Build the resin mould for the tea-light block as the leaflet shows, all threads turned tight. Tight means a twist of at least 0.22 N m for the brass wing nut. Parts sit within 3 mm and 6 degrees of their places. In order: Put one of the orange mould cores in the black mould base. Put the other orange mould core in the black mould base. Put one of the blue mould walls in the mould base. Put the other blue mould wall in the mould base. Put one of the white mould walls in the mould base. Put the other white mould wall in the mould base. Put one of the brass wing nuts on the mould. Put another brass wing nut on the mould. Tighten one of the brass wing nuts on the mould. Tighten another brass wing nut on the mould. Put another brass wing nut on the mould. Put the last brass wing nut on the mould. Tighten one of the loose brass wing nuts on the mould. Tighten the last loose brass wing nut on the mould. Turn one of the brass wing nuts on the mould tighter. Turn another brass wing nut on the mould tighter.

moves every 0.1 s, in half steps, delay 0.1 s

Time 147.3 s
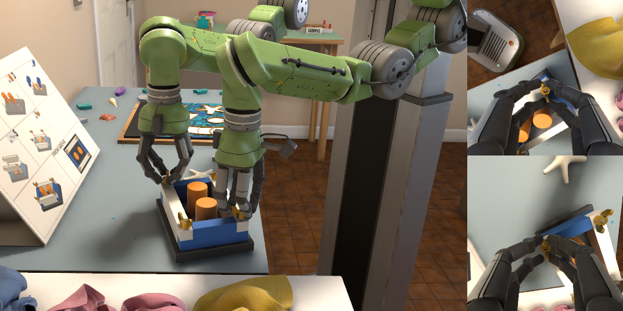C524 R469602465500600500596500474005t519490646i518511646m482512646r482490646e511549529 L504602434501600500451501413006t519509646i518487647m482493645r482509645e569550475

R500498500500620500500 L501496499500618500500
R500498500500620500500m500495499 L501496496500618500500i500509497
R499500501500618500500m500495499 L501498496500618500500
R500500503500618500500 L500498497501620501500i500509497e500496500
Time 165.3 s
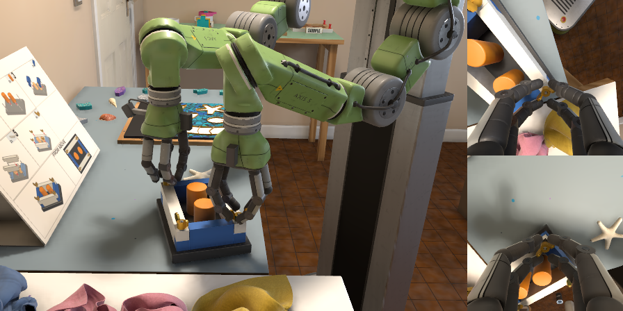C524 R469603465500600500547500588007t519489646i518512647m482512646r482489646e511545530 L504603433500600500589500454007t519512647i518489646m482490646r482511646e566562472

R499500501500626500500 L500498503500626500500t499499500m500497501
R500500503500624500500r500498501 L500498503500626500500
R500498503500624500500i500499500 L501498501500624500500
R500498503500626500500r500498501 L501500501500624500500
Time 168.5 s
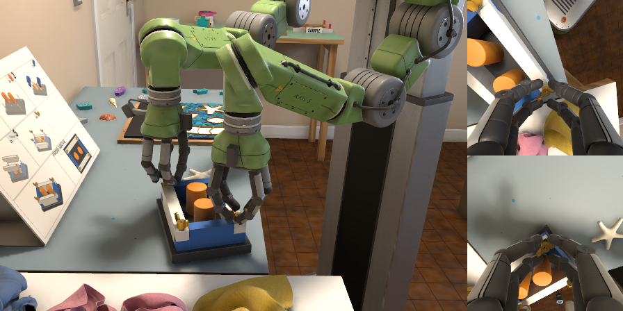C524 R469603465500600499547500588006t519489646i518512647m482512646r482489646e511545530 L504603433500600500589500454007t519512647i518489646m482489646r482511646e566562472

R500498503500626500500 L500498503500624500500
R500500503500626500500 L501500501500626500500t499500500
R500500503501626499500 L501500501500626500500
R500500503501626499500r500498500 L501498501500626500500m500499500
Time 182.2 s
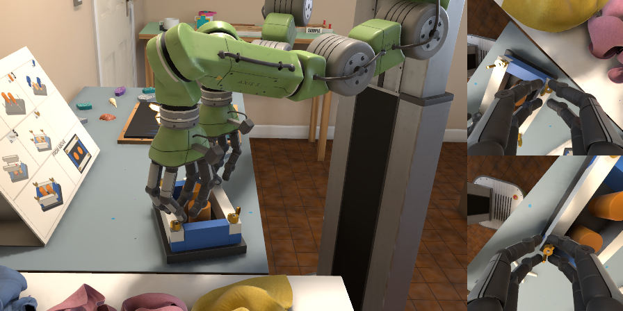C524 R493604471500600500428500431006t519489646i518511647m482511646r482488646e523562539 L480599426500600500427500432007t518512646i518489646m482489647r482511646e547545463

R499500504499550501500
R499500504499530501500r500499500
Rr500497501
Rm500499500
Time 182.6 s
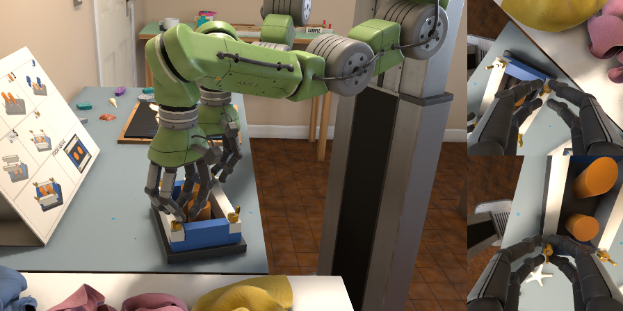C524 R492604471500600500409500459007t519489646i518512647m482512647r482492645e523563539 L479599426500600500427500432007t518512646i518489646m482489647r482511646e547545463

Ri500502500
R503496503500496500500
R503482503501472499500i500501500
R501468501501450499500i500499500m500498500
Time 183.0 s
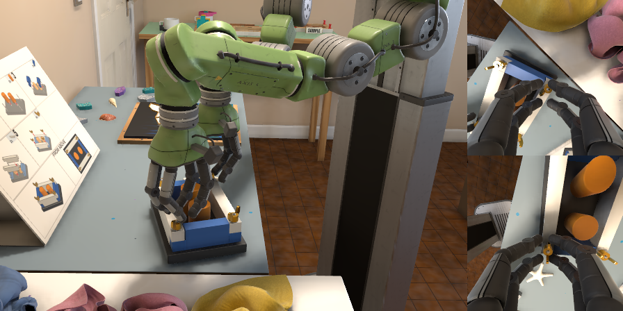C524 R492604471500600500409500459009t519489646i518514647m482513647r482489646e523563539 L479599426500600500427500432007t518512646i518489646m482489647r482511646e547545463

R501468501500460500500i500498499
R503480503i500497499m500500499
Rm500501500
R499496501m500501500
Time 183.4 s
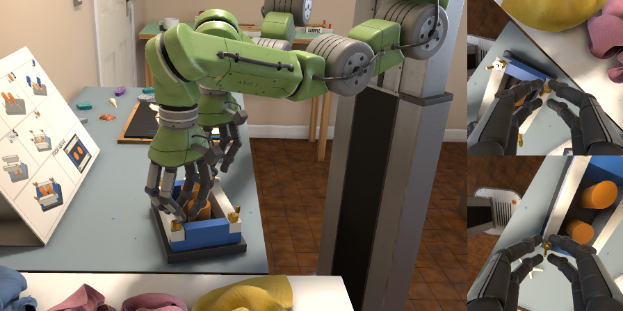C524 R492599471500600500421500438008t519489646i518513647m482511647r482489646e522560538 L479599426500600500427500432007t518512646i518489646m482489647r482511646e547545463

R499498501
hold
hold
hold
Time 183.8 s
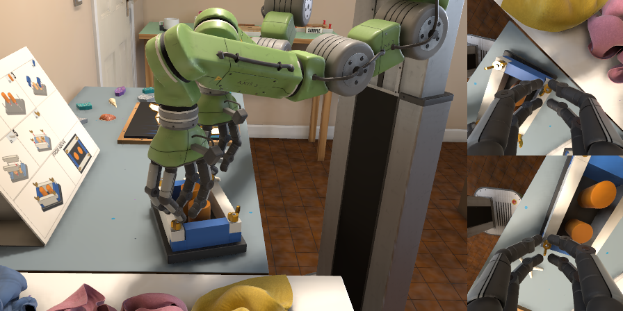C524 R492599471500600500421500438007t519489646i518512646m482512647r482489646e522560538 L479599426500600500427500432007t518512646i518489646m482489647r482511646e547545463

hold
R504496501
hold
R501498501
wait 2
R500498503500464500500
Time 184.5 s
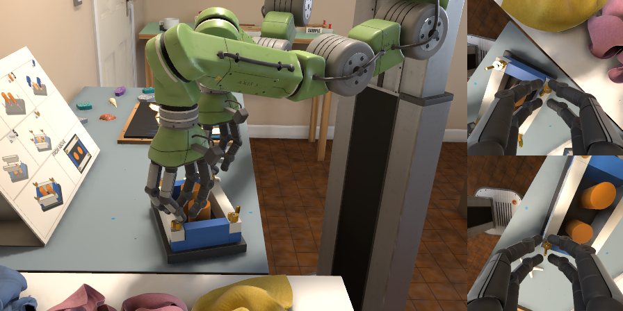C524 R492598471500600500421500439007t519489646i518512646m482512647r482489646e522560538 L479599426500600500427500432007t518512646i518489646m482489647r482511646e547545463

R500498503500426500500
R500500503500406500500
R500500503500404500500
R499498501500404500500
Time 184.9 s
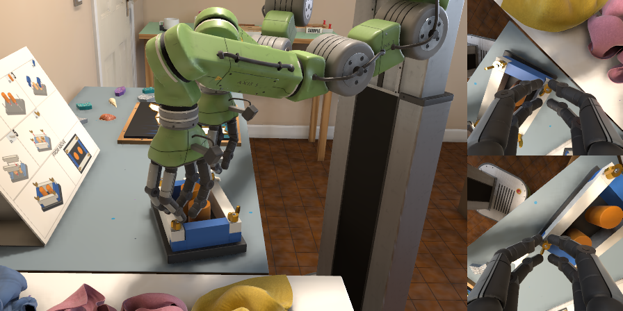C524 R492599471500600500453500412007t519489646i518512646m482512647r482489646e522559538 L479599426500600500427500432007t518512646i518489646m482489647r482511646e547545463

R500498503500404500500
R500498503500404500500
R500500503500404500500
R499500501500404500500
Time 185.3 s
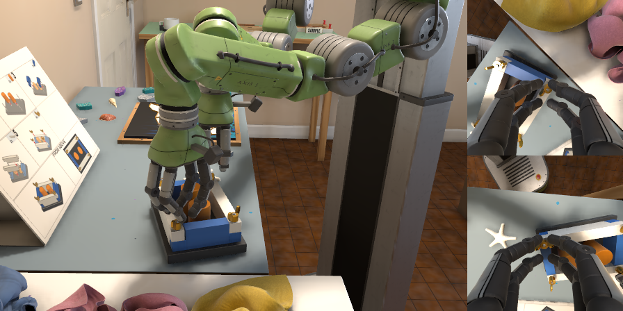C524 R492598471500600500520500402007t519489646i518512646m482512647r482489646e523557539 L479599426500600500427500432007t518512646i518489646m482489647r482511646e547545463

R499498501500404500500
R500498503500404500500
R500498503500404500500
R500498503500404500500
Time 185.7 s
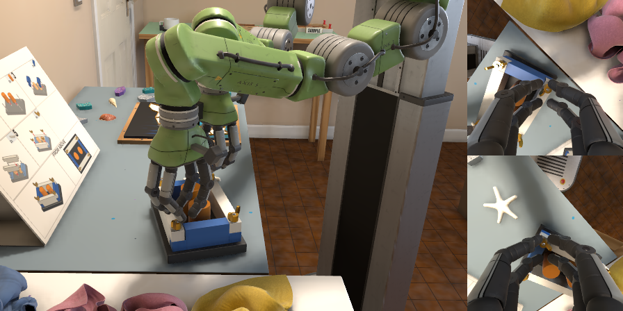C524 R491598471500600501578500437007t519489646i518512646m482512647r482489646e523554539 L479599426500600500427500432007t518512646i518489646m482489647r482511646e547545463

R500500503500404500500
R500500503499404499500
R500498503500404500500
R500498503500404500500
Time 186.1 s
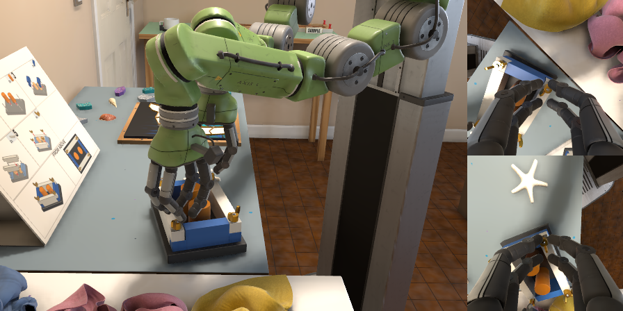C524 R491599471500600500600500501007t519489646i518512646m482512647r482489646e523552540 L479599426500600500427500432007t518512646i518489646m482489647r482511646e547545463

R499498501500404500500
R500500503500404500500
R500500503500404500500
R500498503500402500500
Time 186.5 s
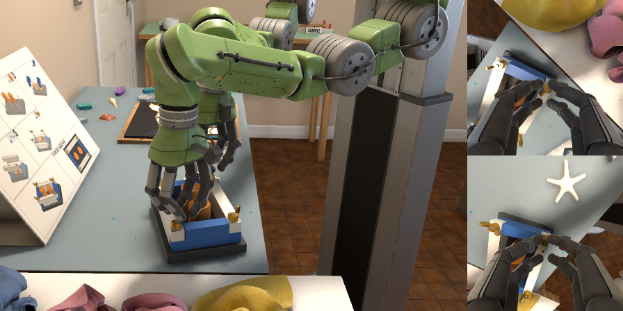C524 R491599471500600501576500565007t519489646i518512646m482512647r482489646e523549540 L479599426500600500427500432007t518512646i518489646m482489647r482511646e547545463

R499498501497404500500
R501498501499408499500
R500502503500422500500
R500514503500480500500
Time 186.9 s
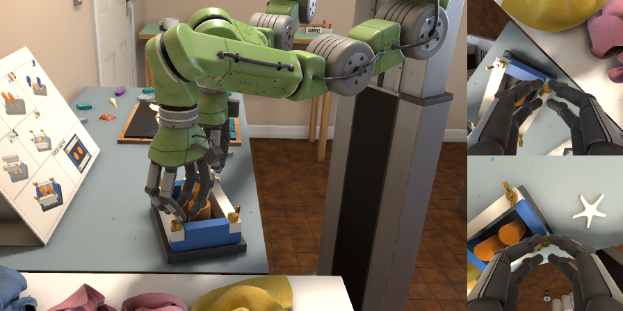C524 R490599471500600500518500598007t519489646i518512646m482512647r482489646e523546541 L479599426500600500427500432007t518512646i518489646m482489647r482511646e547545463

R500530503499538501500
R501524501499550501500
R501508501500530500500
R501500501500512500500
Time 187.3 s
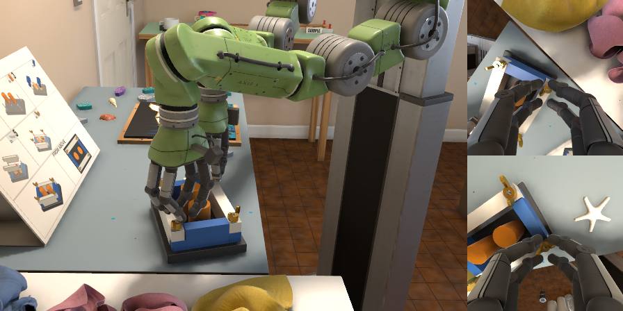C524 R490603471500600500524500597007t519489646i518512646m482512647r482489646e523549541 L479599426500600500427500432007t518512646i518489646m482489647r482511646e547545463

hold
hold
R501498501500534500500r500498501
R501498501500566500500
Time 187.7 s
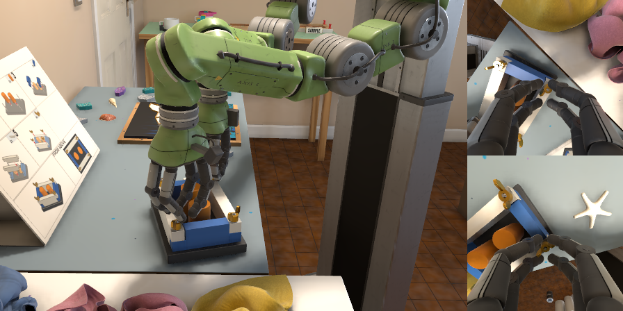C524 R490603471500600500529500596006t519489646i518511646m482512647r482490646e523549541 L480599426500600500427500432007t518512646i518489646m482489647r482511646e547545463

R501498501500578500500i500501501
R501498501500574500500r500496501
R501498501500568500500
R501498501500558500500i500502501r500496502
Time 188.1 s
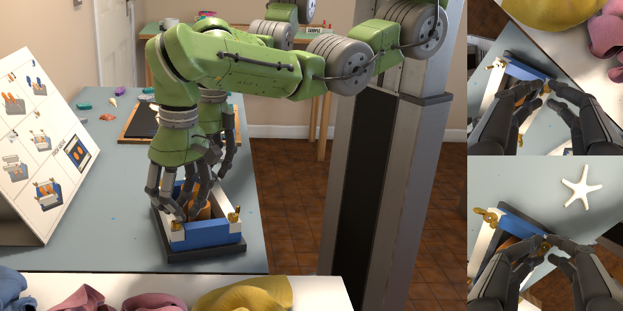C524 R490603471500600500570500571005t519489646i518510646m482512647r482491646e523551541 L479599426500600500427500432007t518512646i518489646m482489647r482511646e547545463

R501500501500536500500i500503501r500495502
hold
Ri500504501
Rr500494502
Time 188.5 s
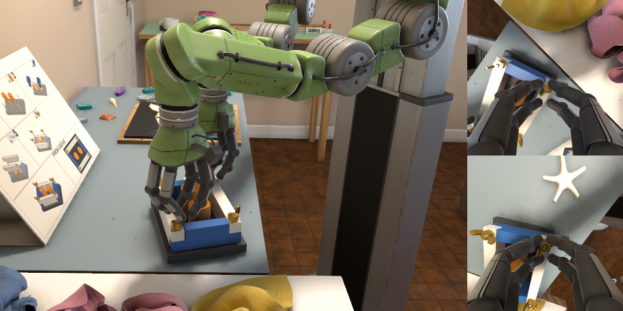C524 R490603471500600500586500551005t519489646i518510646m482512647r482490646e523552540 L479599426500600500427500432007t518512646i518489646m482489647r482511646e547545463

R500498500500498500500t500497500i500507501m500503500r500491502 L501496501t500503500i500497500m500497499r500504500
R500496500500470500500t500491501i500514501m500508500r500484502 L504480501500498500500t500508500i500491500m500491499r500509500
R501488501500446500500t500486500i500522500m500513500r500476501 L511460497500496500500t500513500i500486500m500486499r500514500
R501472501499458501500t500484500i500529499m500517500r500468499 L534444488500492500500t500516500i500483500m500483500r500517500
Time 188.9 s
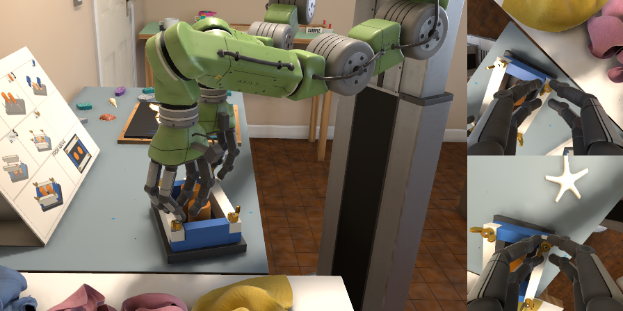C524 R490603471500600500581500559011t519485646i518512646m482514647r482489646e523551540 L480598426500600500427500431013t518515646i518486646m482486646r482514646e547545463

R500456506t500487500m500515500r500482499 L556436479500488500500t500514500i500486500m500486500r500514500
R492436514500504500500i500506500m500509500r500496499 L567436476500486500500t500508500r500509500
R479422527500510500500i500497501r500504500 L567442476501486499500m500496500
R470422540500514500500r500505500 L555454481501490499500
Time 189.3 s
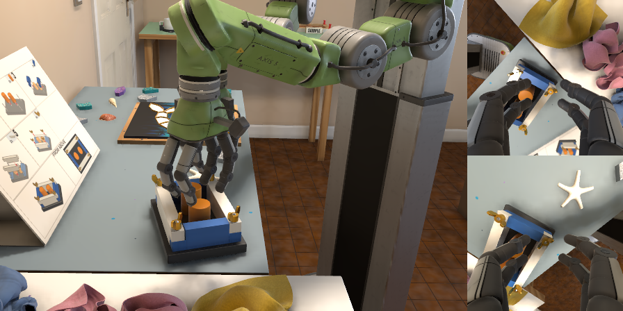C524 R489594472500600500569500572054t519468647i518538646m482532647r482462646e523548541 L489585422499600499433499426047t518532647i518469646m482469646r482531646e553541463

R466430545501514499500 L538468487501494499500
R470446537501512499500i500498500 L521484495
R476462527
R488482516
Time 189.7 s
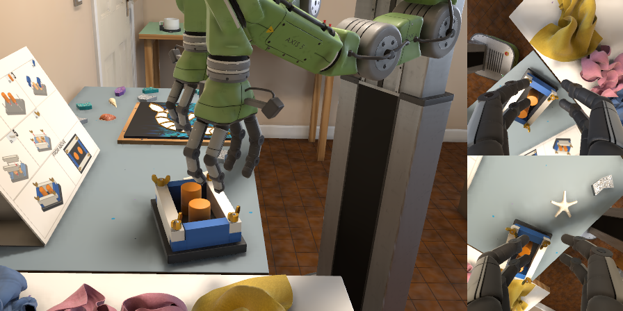C524 R483580480500600499575500566050t519468647i518534647m482533647r482466646e521540544 L497578419499600500437500423049t518533647i518467646m482468646r482533646e557538463

R496492507501502501500
R503498503
hold
hold
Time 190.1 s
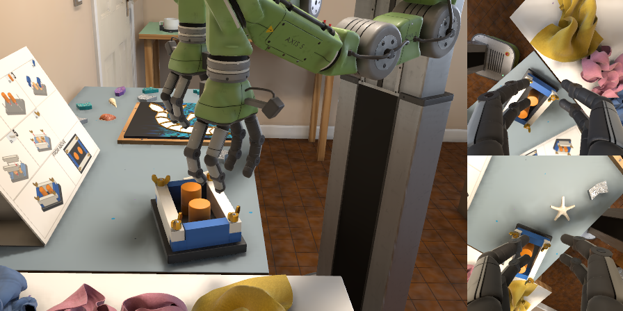C524 R481578481500600500576500565050t519468647i518533647m482533647r482466646e521539544 L498579419500600500437500423049t518533647i518467646m482468646r482533646e557538463

hold
hold
hold
hold
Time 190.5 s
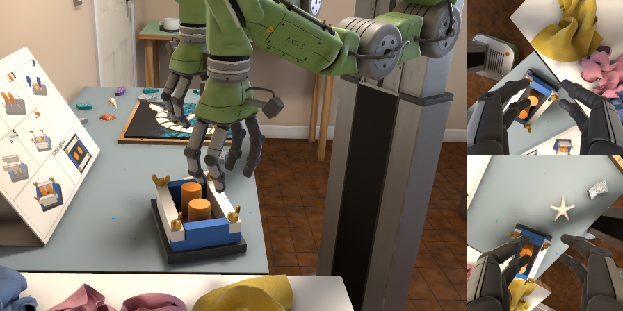C524 R482578482500600500576500565050t519468647i518533647m482533647r482466646e521539544 L498579419500600500437500423049t518533647i518467646m482468646r482533646e557538463

hold
hold
hold
hold
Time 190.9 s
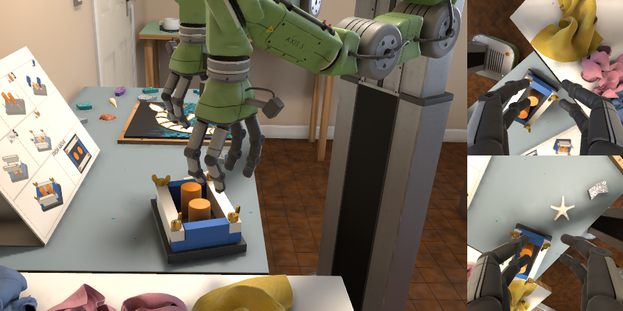C524 R482578481500600500576500565050t519468647i518533647m482533647r482466646e521539544 L498579419500600500437500423049t518533647i518467646m482468646r482533646e557538463

done
